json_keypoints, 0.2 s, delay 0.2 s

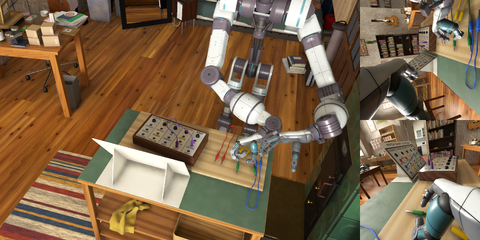R 739 140 842, 67 6 -74, 14 -99 4, 17, tips 24 31 134, 26 83 135, 9 54 92. L 869 289 1061, 83 -20 -53, 24 97 0, 119, tips 21 14 152, 30 -130 154, 6 -130 154. Base. Camera 1870 211 2044, -71 -26 -66, -38 92 4
{"right": {"points": [658.6, 132.6, 930.7, 736.4, 158.7, 841.2, 741.5, 121.8, 842.6], "thumb": [24.0, 30.9, 133.6], "index": [25.6, 83.0, 135.1], "middle": [8.7, 54.1, 92.4]}, "left": {"points": [769.8, 313.4, 1123.6, 885.4, 357.0, 1060.6, 852.7, 221.9, 1060.5], "thumb": [21.4, 13.6, 151.9], "index": [29.9, -129.7, 153.6], "middle": [5.8, -130.2, 154.5]}, "base": [0.0, 0.0, 0.000]}

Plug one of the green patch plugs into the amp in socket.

{"right": {"points": [652.3, 119.7, 924.8, 729.7, 146.9, 835.7, 734.2, 114.7, 835.7], "thumb": [24.1, 35.5, 132.7], "index": [25.4, 81.1, 135.1], "middle": [8.7, 54.5, 92.2]}, "left": {"points": [769.8, 313.3, 1123.3, 885.4, 357.0, 1060.3, 852.8, 221.9, 1060.1], "thumb": [21.4, 13.5, 151.9], "index": [29.9, -129.6, 153.6], "middle": [5.8, -130.1, 154.5]}, "base": [-0.1, 0.0, 0.000]}
